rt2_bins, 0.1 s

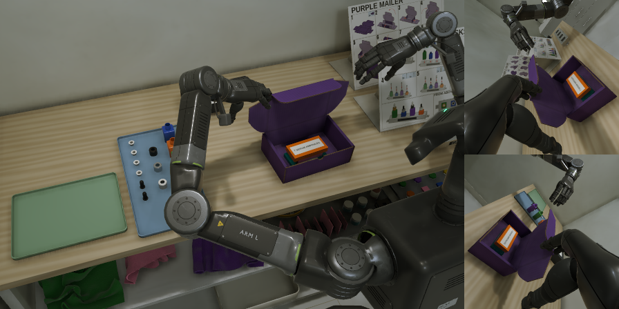R 561 -197 1046, 24 24 -94, -5 97 24, 92, tips 15 -8 124, 21 97 127, 4 101 125, -12 101 121, -28 101 104. L 557 209 1046, 25 -24 -94, 3 97 -24, 94, tips 15 8 124, 21 -101 126, 4 -101 126, -13 -102 122, -27 -100 105. Base. Camera -247 601 1838, 62 -27 -73, -38 -93 2

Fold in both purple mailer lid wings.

0 134 129 133 129 126 138 11 128 128 128 128 128 128 128 128 128 128 128 128 128 128 128 133 127 132 127 126 119 6 128 128 128 128 128 128 128 128 128 128 128 128 128 128 128 128 128 128
